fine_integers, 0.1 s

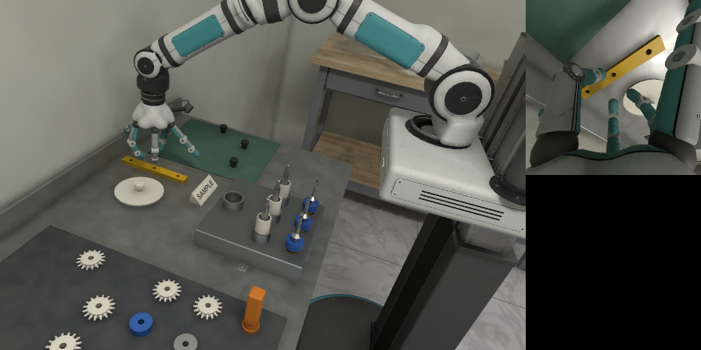R 740 46 65, 0 0 -100, 7 100 0, 46, tips 0 -31 147, 112 -36 130, 18 25 147, -18 25 146, -112 -36 130. Base. Camera 274 879 638, 15 -82 -54, -95 -27 15
73990,4631,6531,-1063,-31396,62,4604,0,-3112,14670,11177,-3605,13027,1814,2501,14650,-1820,2514,14630,-11209,-3643,12990,0,0,0

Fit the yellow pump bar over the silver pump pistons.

74007,4631,6073,-1071,-31403,62,4590,0,-3128,14695,11359,-3653,12834,1741,2450,14649,-1782,2500,14621,-11290,-3646,12894,8,2,0
